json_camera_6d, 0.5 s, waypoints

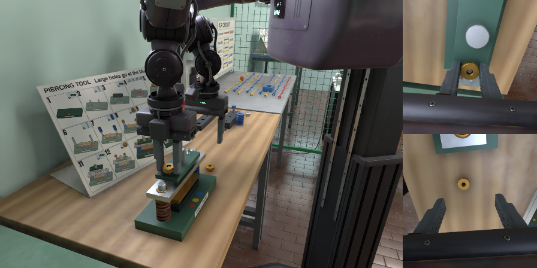R 13 8 807, -1 92 39, -94 -14 32, 72. L -69 67 597, 0 92 39, 96 11 -27, 27. Base. Camera 427, 0 -92 -39
{"right": {"position": [0.013, 0.008, 0.807], "rotation": [-0.354, 0.360, -0.863, -0.935, -0.142, 0.325], "gripper": 0.072}, "left": {"position": [-0.069, 0.067, 0.597], "rotation": [0.291, -0.368, 0.883, 0.957, 0.114, -0.268], "gripper": 0.027}, "base": [0.000, 0.000, 0.000]}

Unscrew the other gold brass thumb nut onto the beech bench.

{"right": {"position": [0.013, 0.007, 0.807], "rotation": [-0.355, 0.360, -0.863, -0.935, -0.142, 0.325], "gripper": 0.072}, "left": {"position": [-0.069, 0.068, 0.597], "rotation": [-0.719, -0.269, 0.641, 0.695, -0.280, 0.662], "gripper": 0.017}, "base": [0.000, 0.000, 0.000]}
